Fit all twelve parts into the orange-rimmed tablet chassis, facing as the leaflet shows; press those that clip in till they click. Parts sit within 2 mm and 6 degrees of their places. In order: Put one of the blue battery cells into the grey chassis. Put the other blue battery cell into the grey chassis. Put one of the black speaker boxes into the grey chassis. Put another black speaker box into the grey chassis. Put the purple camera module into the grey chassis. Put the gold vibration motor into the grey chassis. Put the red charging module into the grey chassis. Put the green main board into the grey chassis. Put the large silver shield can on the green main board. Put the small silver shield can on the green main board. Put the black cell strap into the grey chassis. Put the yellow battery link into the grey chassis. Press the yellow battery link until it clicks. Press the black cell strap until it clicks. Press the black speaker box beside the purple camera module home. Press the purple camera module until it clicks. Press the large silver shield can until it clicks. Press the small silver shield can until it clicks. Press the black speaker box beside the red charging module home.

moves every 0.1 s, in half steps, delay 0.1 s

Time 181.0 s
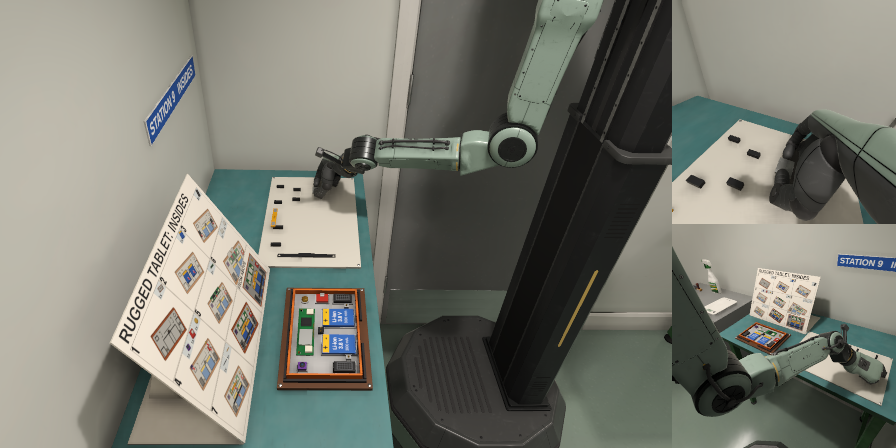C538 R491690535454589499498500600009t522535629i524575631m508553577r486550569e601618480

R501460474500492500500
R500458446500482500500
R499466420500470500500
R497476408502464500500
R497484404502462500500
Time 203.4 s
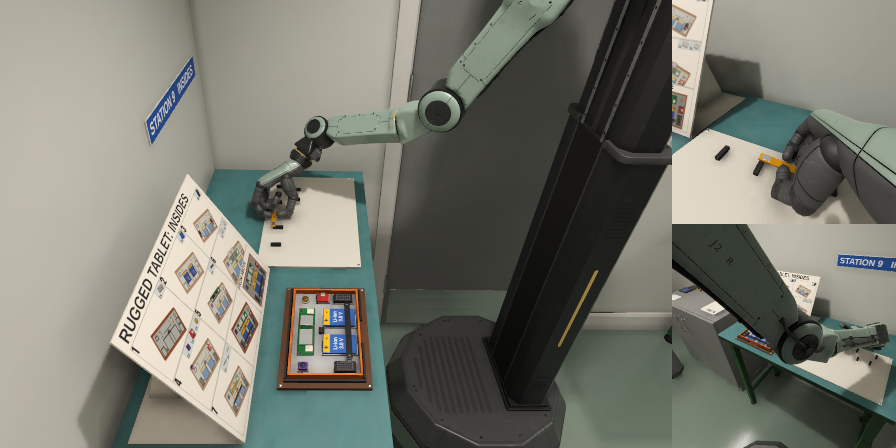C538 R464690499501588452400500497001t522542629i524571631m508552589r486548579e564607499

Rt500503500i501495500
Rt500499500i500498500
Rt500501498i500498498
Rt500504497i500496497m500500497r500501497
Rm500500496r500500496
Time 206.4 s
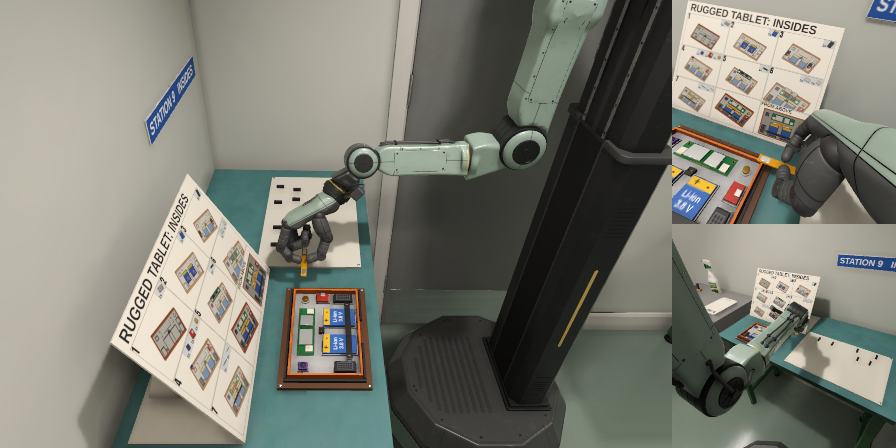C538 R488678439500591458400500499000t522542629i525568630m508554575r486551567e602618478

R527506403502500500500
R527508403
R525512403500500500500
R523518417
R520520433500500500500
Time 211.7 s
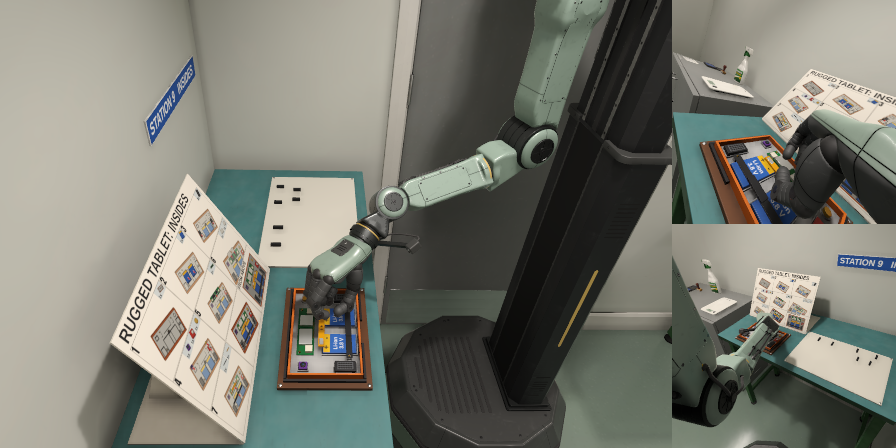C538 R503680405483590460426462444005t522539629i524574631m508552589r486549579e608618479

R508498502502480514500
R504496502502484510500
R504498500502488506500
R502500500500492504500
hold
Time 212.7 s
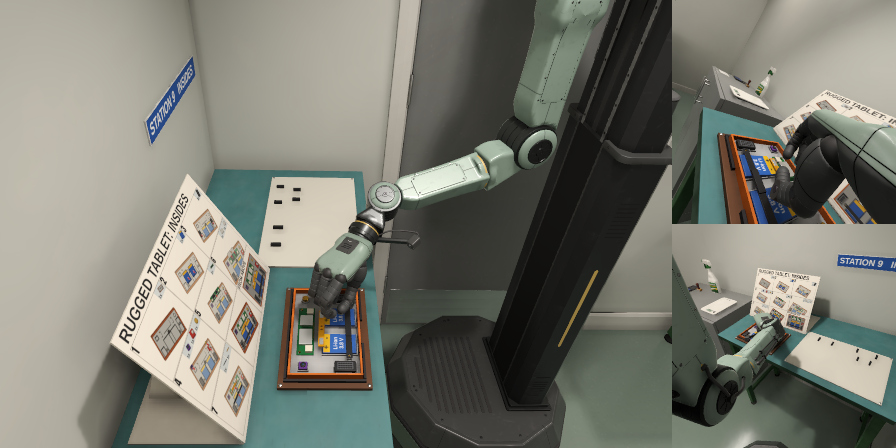C538 R505679406480589458444454431004t524540629i524575631m508552590r486549579e608618479

Rt547556474i506582486m497610542r493573561
Rt520561461i511557479m499617505r491621522
Rt495548466i510525484r493604486
Rt490526480i506509492m501521488
Rt491508496i500497503m501502498r500513488
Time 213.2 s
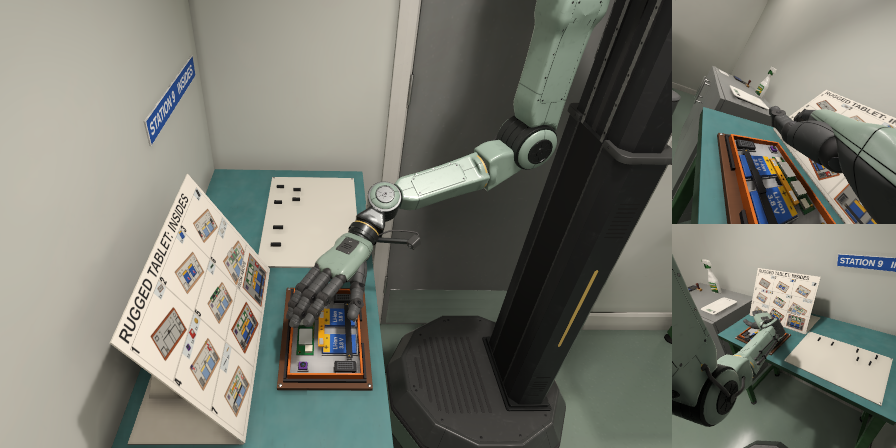C538 R505679406480589458444454431036t581613594i532665623m505672633r477660629e608618479

Rt495489509i491467524m500470516r501486511
Rt489471516i489428533m500409510r504435526
Rt478456513i493405520m501390473r507390498
Rt465448500i499425503m503419444r508401449
Rt469460494m502469456r506447443
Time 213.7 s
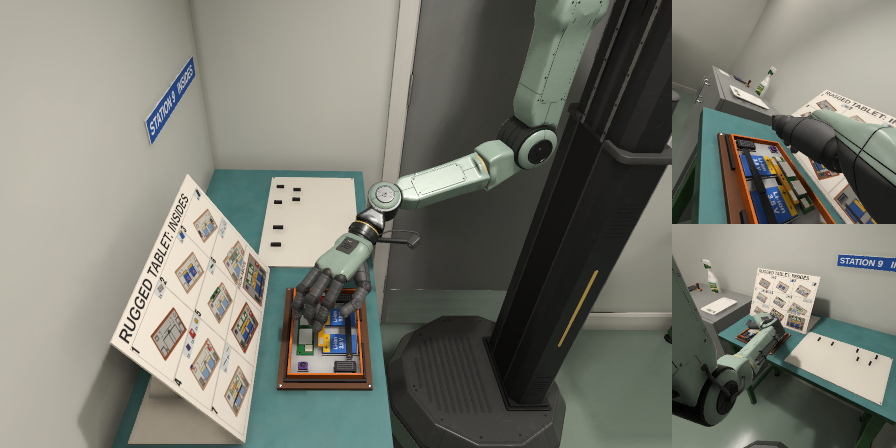C538 R505679406480589458444455431000t561595604i522598654m506584639r481601642e608618479

Rt479476493i500488497r502488467
Rt491492497m500498492r500498492
Rt496498497r500500494
R492500500t498498498i500500501m500500496
R484504501i500499500
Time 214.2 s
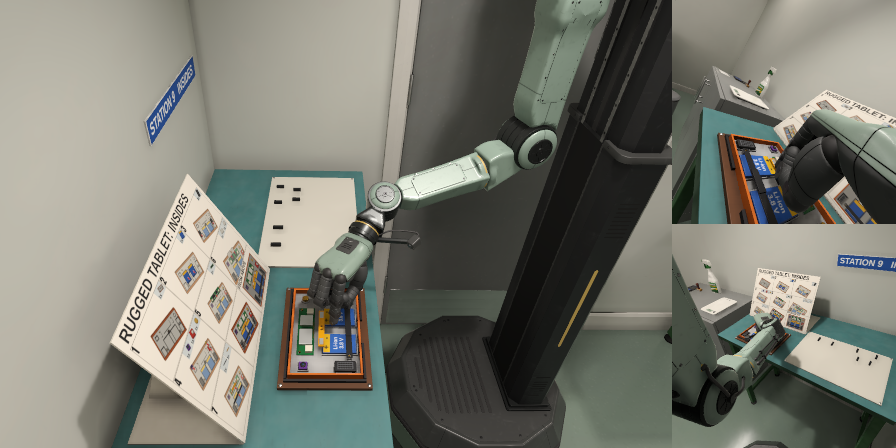C538 R505679406480589458444455431000t529555599i523559649m508552591r486548583e608618479

R478508501t499499499i500498499
R474512501
R478514501502500502500
R488516502i500499500
R496518502500500500500i500498500
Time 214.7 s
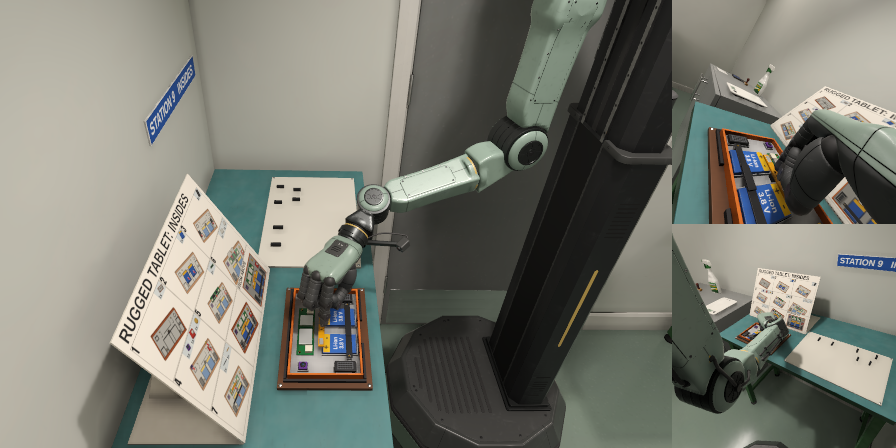C538 R499682406479589458444455431000t528553597i523557649m508552590r486548580e602618477

R500524502i500499500
R500530500i500501500
R502538500
R500546500
R500552498i499503501
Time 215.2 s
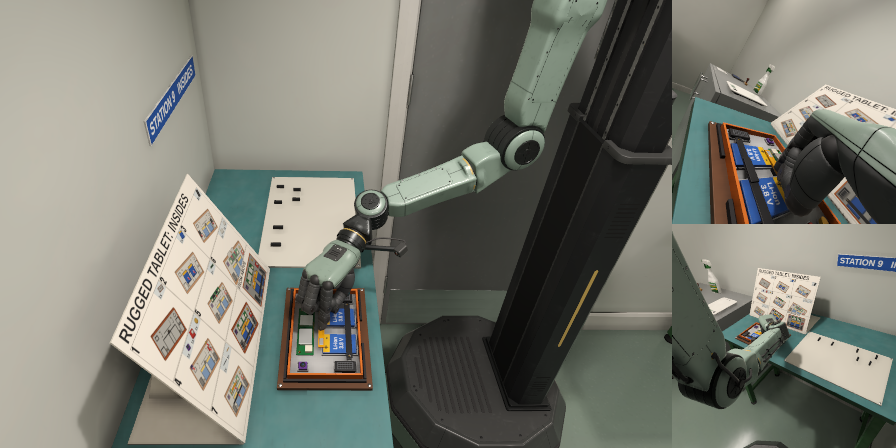C538 R499684406479588457444453432000t527552597i523557649m508552590r486548580e599617477

R500554498
hold
R498554496
hold
Ri499500500
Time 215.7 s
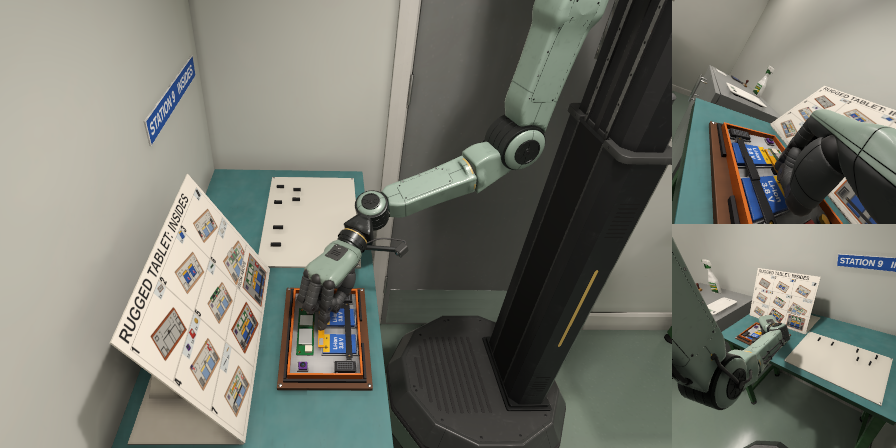C538 R499685407478587456445451432000t528553597i523559649m508552590r486548580e599617477

R498544496
R496530496
R496516494i500498499
R496502496i500498499
R504492498i500499499
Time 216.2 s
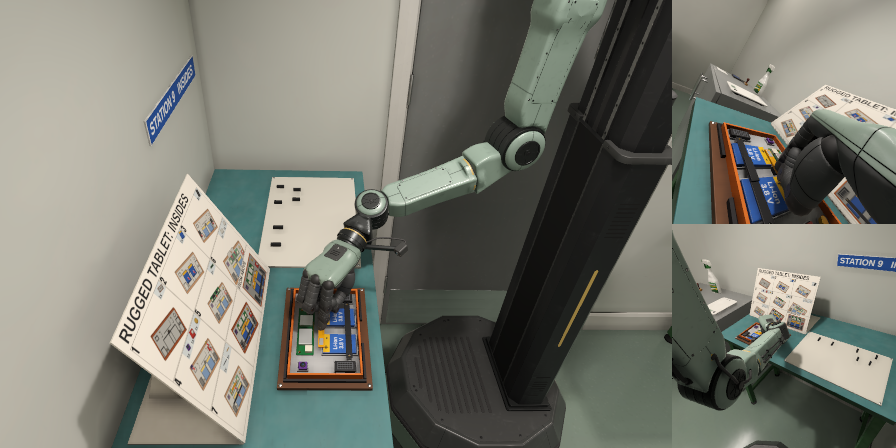C538 R499684406479588457444453431000t528553597i523558649m508552590r486548580e600618477

R514486498i500501500
R530486499
R544490501
R548496502
R540500499
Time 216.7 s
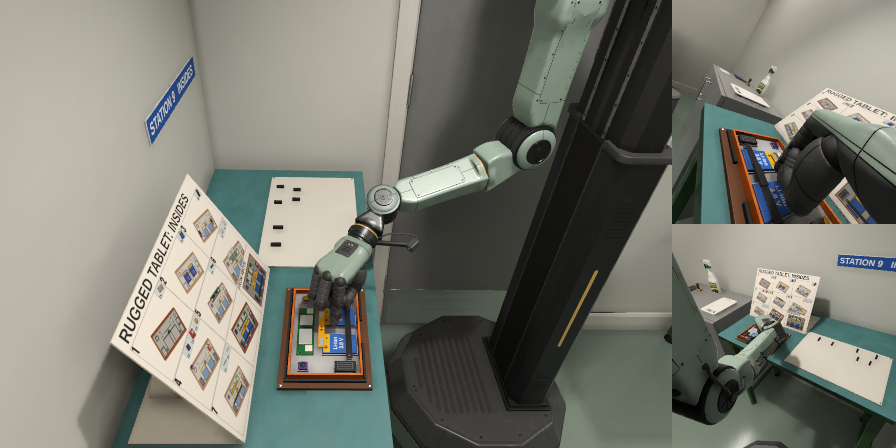C538 R506681407479589459444455431000t527552597i523556648m508552590r486548580e607618479

R530506499
R520510501
R512516500
R504524500
R500528500
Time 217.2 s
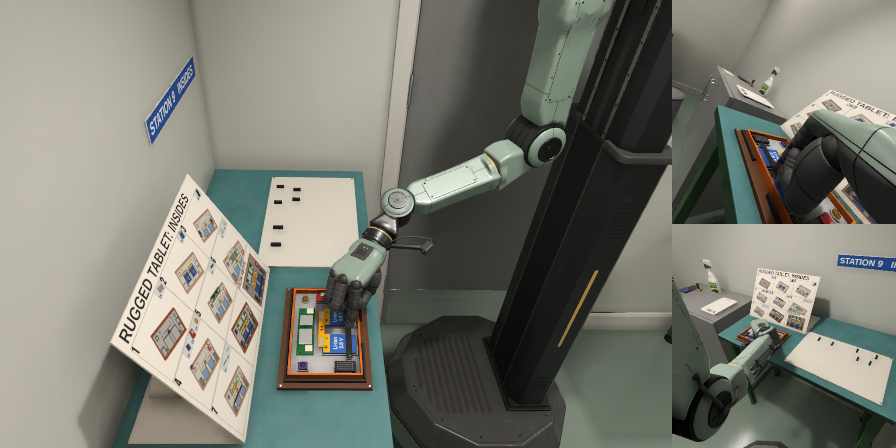C538 R512684406479588458444454431000t527552597i523556648m508552590r486548580e613617481

R502538500
R500544500i499503501
R500552500
R498556498i499503501
hold
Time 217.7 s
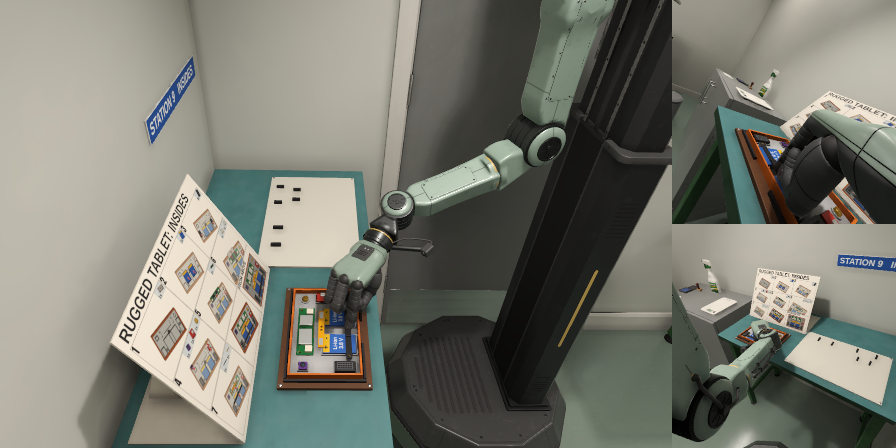C538 R512684407478587456445452432000t527552597i523559649m508552590r486548580e612617480

hold
R496540494i500501500
R496526494
R496510494
R498498496
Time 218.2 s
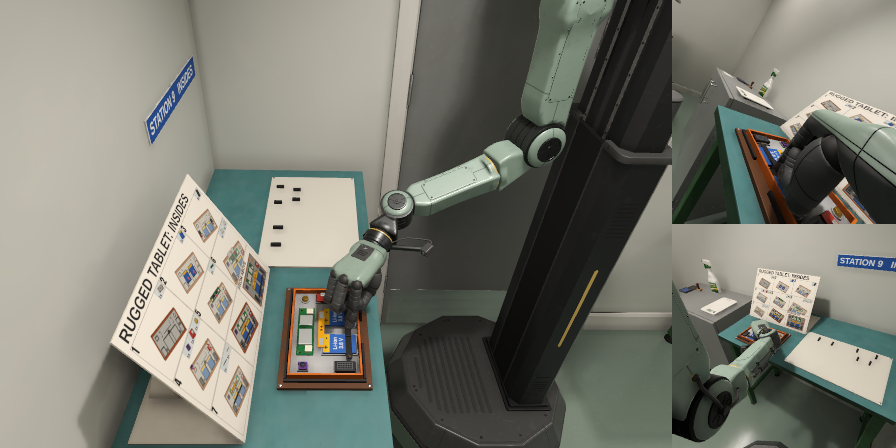C538 R512684407479588457444453431000t528552597i523557649m508552590r486548580e612618481

R498492490
R499488480i499503501
R497488462
R496492448i500501500
R494496438i500499500
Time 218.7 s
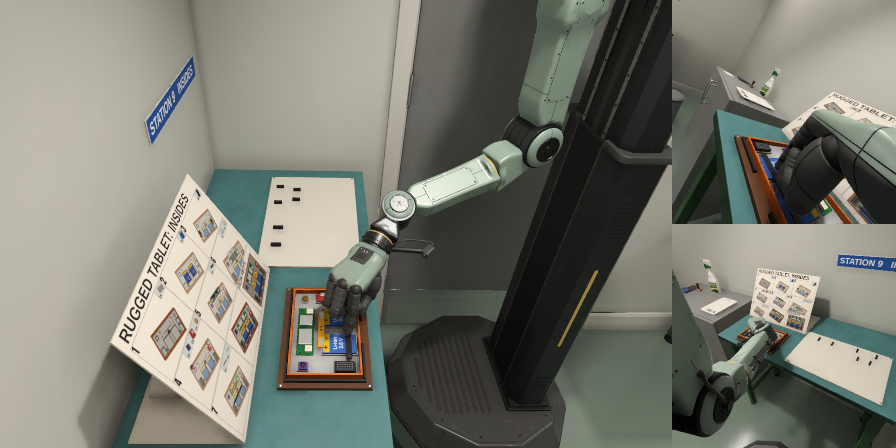C538 R512682400479589459444455431000t528553597i523559649m508552590r486548580e612618481

R494500436
R498504448
R497506460
R499508474
R499512484
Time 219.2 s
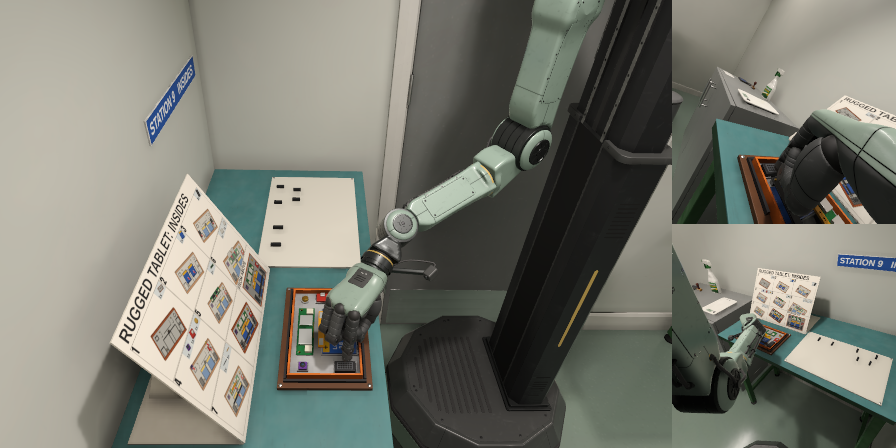C538 R510683386479589459444455431000t528553597i523557649m508552590r486548580e604618477

R500520492
R500526498
R502532502i500499500
R502542502
R500550500i500501500
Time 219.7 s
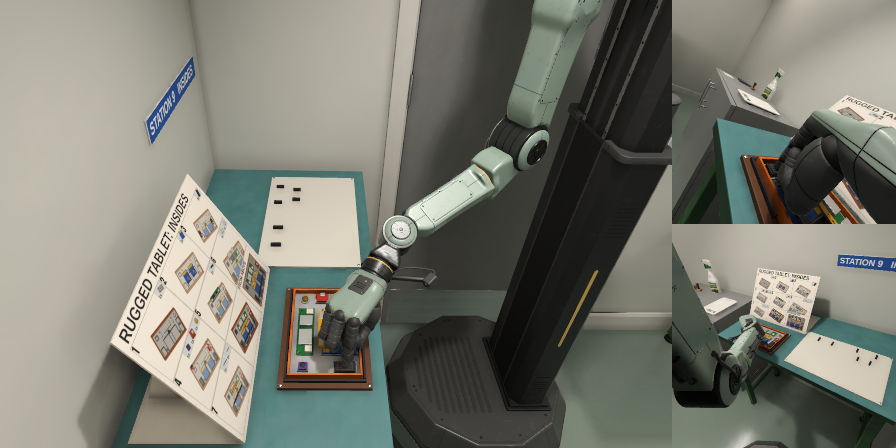C538 R510685385479588457444453432000t528553597i523558649m508552590r486548580e602617476

R500556498i500501500
Ri500502501
hold
R500556498i499503501
Ri499502501
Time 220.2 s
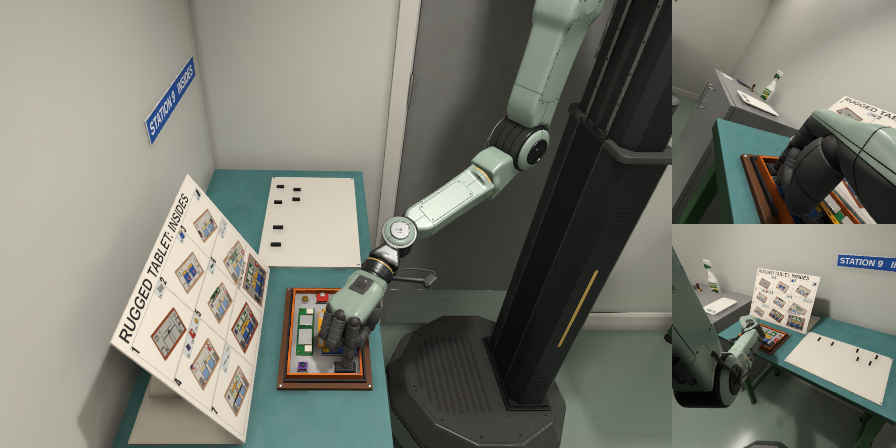C538 R510685385478587456445451432000t527552597i524557649m508552590r486548580e601617475

hold
R500554498i499501500
R498542496
R498526496i500499500
R498512496i499502501
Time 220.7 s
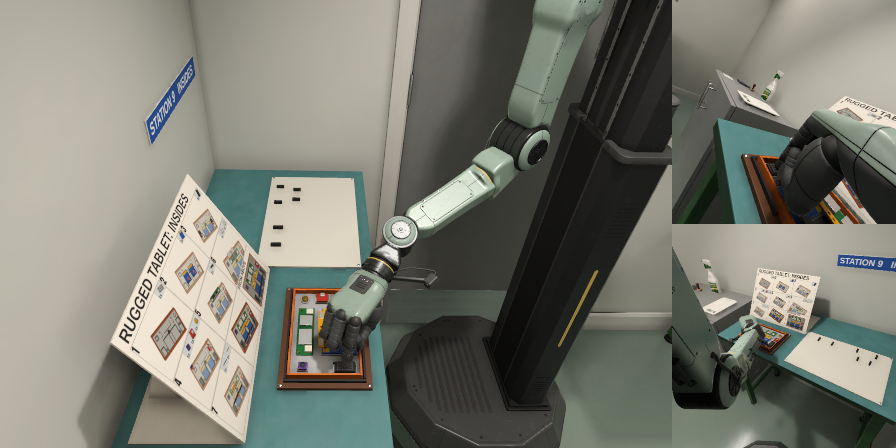C538 R511685385478587456445452432000t528553597i523559649m508552590r486548580e602618476

R496498496i499501500
R492490498i500499500
R484486499
R468486503
R452488502
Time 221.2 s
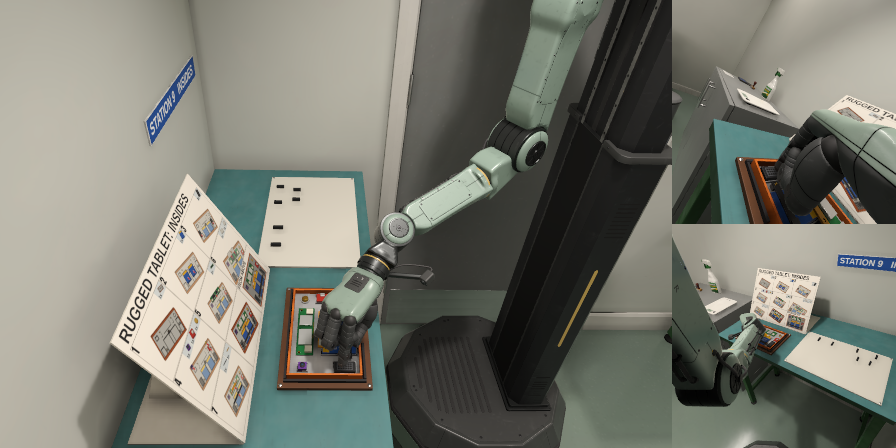C538 R508683384479589458444454431000t528553597i523557649m508552590r486548580e602618476

R442494500
R440498500
R450502500
R462506501
R476508501
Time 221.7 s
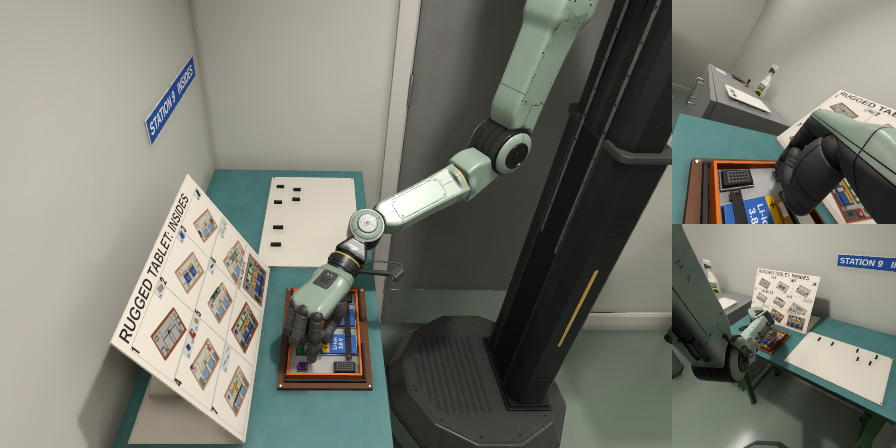C538 R493682385480589458444455431000t528553597i523558649m508552590r486548580e591616470

R484510501
R492518500
R498528500
R502530500i500499500
R504540502
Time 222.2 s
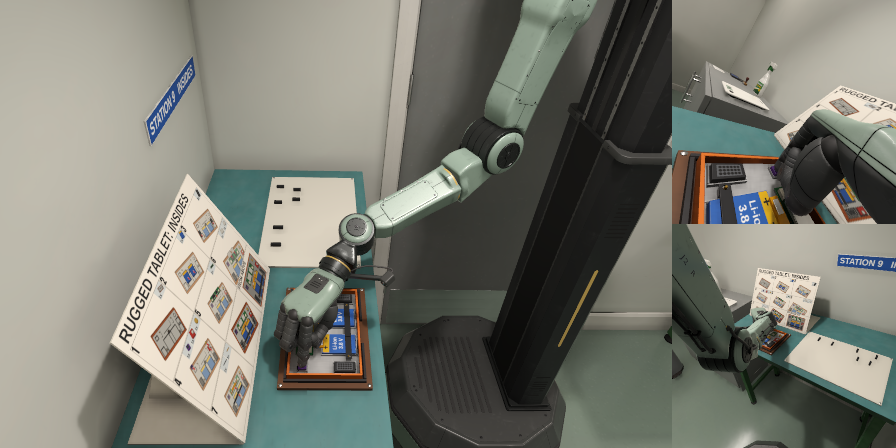C538 R490685384479588458444454431000t528553597i523557649m508552590r486548580e585615468

R502546500
R504552500
R504554500i500501500
hold
hold
R506540500i499503501
